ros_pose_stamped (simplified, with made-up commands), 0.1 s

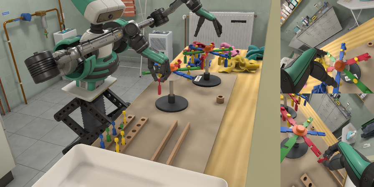R 477 -208 211, 0 -2 -100, 94 34 -1, 7, tips 15 36 124, 24 58 125, 6 59 125, -10 41 61, -22 40 56. L 562 274 266, 0 -1 -100, -98 -18 0, 96, tips 15 12 123, 21 -106 124, 4 -106 125, -13 -107 122, -28 -104 102. Base. Camera 851 -1135 640, -40 80 -44, 91 42 -7
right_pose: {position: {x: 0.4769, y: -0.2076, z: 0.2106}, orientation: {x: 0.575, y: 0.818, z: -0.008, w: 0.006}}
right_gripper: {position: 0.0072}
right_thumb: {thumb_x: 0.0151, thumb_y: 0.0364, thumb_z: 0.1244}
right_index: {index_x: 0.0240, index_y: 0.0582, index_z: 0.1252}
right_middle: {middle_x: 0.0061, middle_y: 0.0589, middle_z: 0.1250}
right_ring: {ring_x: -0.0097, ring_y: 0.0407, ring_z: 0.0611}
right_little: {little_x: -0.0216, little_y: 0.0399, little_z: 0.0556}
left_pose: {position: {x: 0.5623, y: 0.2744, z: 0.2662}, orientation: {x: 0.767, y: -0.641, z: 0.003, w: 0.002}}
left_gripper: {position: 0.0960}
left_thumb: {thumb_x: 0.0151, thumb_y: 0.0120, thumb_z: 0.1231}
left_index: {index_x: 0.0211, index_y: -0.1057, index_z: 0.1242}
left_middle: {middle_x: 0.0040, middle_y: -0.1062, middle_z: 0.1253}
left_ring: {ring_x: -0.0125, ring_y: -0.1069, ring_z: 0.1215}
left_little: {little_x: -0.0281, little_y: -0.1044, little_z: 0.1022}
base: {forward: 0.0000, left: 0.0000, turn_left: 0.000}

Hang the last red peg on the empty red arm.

right_pose: {position: {x: 0.4765, y: -0.2046, z: 0.2105}, orientation: {x: 0.578, y: 0.816, z: -0.007, w: 0.008}}
right_gripper: {position: 0.0000}
right_thumb: {thumb_x: 0.0153, thumb_y: 0.0397, thumb_z: 0.1236}
right_index: {index_x: 0.0236, index_y: 0.0574, index_z: 0.1246}
right_middle: {middle_x: 0.0059, middle_y: 0.0580, middle_z: 0.1242}
right_ring: {ring_x: -0.0101, ring_y: 0.0408, ring_z: 0.0617}
right_little: {little_x: -0.0214, little_y: 0.0399, little_z: 0.0556}
left_pose: {position: {x: 0.5620, y: 0.2743, z: 0.2664}, orientation: {x: 0.767, y: -0.641, z: 0.003, w: 0.002}}
